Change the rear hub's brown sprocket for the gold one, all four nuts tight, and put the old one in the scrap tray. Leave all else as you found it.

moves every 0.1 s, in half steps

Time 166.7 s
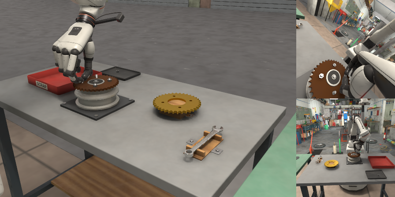C523 R441582478498600496470495405000t525551654i526580656m509561600r486557590l470557581e397487430

R498498494500406500500m500500495r500500496l501501497
R500498494499396498500r500501496l501501497
R501498496499394498500t500503499m500500496r500501496l500501497
R501498496499392498500m500500496r500501496l500500497
R502498495499396498500m500500496r500501496l500501497
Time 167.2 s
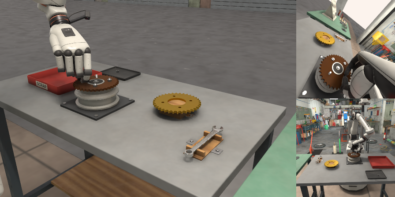C523 R441582477503600496563496422000t524551654i526579656m509562593r486558584l470558576e382477417

R502498495501394497500m500500496r499501496l500501497
R503498497501398497500
R501498497502400499500m500502498r499502498l500501498
R501498497502404499500
R501498497504412499500
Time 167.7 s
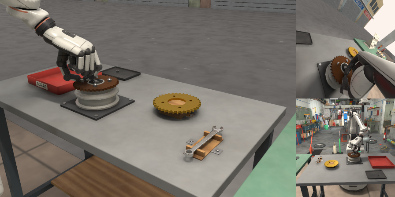C523 R442581477504600499600496497000t524551654i526579656m509563590r485560580l469560573e370470389

R501498497504416499500
R501500497504432499500
R501500497504446499500
R501498497502456499500
R501500497503464501500
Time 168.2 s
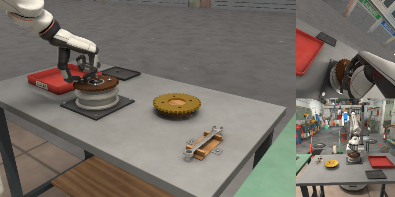C523 R442581477504600503581495558000t524551654i526580656m509564590r485560580l469560573e363470378

R501500497503470501500t501504499i501496499m500500499r500501499
R501498497502476499500
R501500497502480499500
R502500499503480501500i500495498
R500500500503480501500
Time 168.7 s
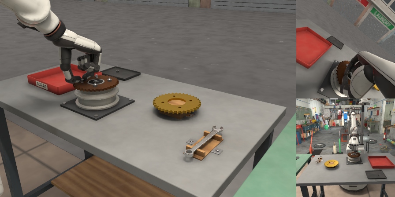C523 R443581477504600504566494575000t525551654i526579657m510564589r486561579l469560572e362470378

R500500500502482499500
R499502498500480500500
R501502497501478502500
R500502500501476502500
R500502500500474500500
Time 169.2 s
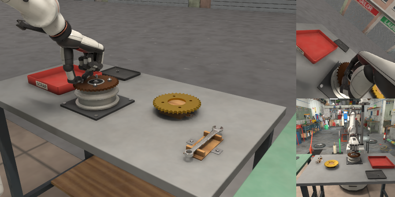C523 R443581478503600505549494587000t525551654i526579657m510564589r486561579l469560572e363470380

R499502498500470500500
R500500500501464502500
R500500500501456502500
R500502500501448502500
R500502500501438502500
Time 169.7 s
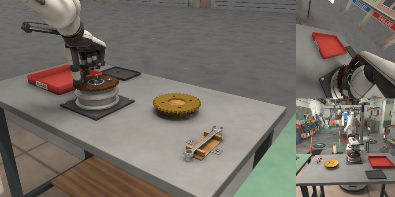C523 R443581478502600505509494599000t524551655i526579656m510564589r486561579l469560572e369470386

R500502500501428502500
R500502500499418503500
R501502502499412503500
R500502500499424504500
R499502498498438505500
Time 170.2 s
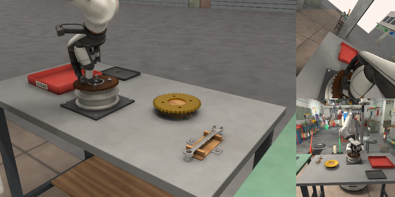C523 R443581479498600506440494580000t525551655i526579656m510564589r486561579l469560572e389473399

R499500498497460503500
R499500498497480503500
R499496498496490501500
R499494498498492501500
R499490498500492500500
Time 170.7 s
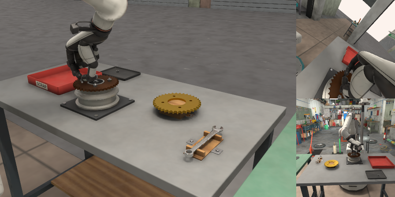C523 R442580479497600504427495568000t525551655i526579656m510564589r486561579l469560572e395476403

R499488498500492500500
R497486499498492501500
R499482498498490501500
R499476498501490502500
R499470498501492502500
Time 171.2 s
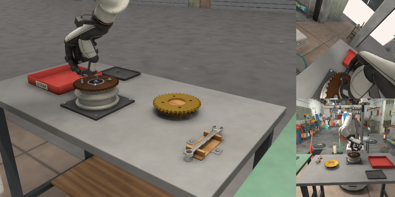C523 R442575479496600504421495562000t525551655i526579656m510564589r486561579l469560572e395476404

R499476498500494500500
hold
hold
Rt501504497i501497499
hold
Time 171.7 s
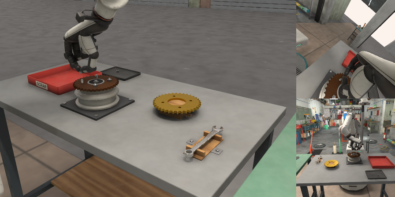C523 R442573479496600504420495560000t525551654i526579657m510564589r486561579l469560572e395476404

R501498508498508501500
R508498527500524500500t500505498i500496498
R513498548500542500500
R519498565502558499500
R524498577502566499500
